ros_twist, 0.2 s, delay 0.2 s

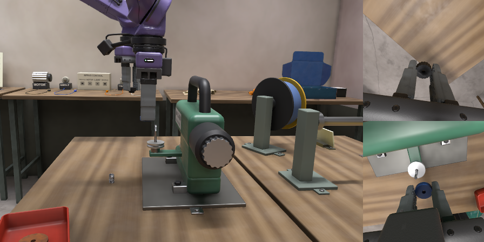R 529 -83 153, -1 0 -100, -38 -93 1, 29. L 623 258 177, 0 0 -100, -98 -21 0, 25. Base. Camera 273 -668 262, 49 85 -19, 87 -49 3

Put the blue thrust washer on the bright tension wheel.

right_twist: {linear: {x: 0.000, y: 0.000, z: 0.000}, angular: {x: 0.00, y: 0.00, z: 0.00}}
right_gripper: {position: 0.019}
left_twist: {linear: {x: 0.000, y: 0.000, z: 0.000}, angular: {x: 0.00, y: 0.00, z: 0.00}}
left_gripper: {position: 0.000}
cmd_vel: {linear: {x: 0.000, y: 0.000}, angular: {z: 0.00}}
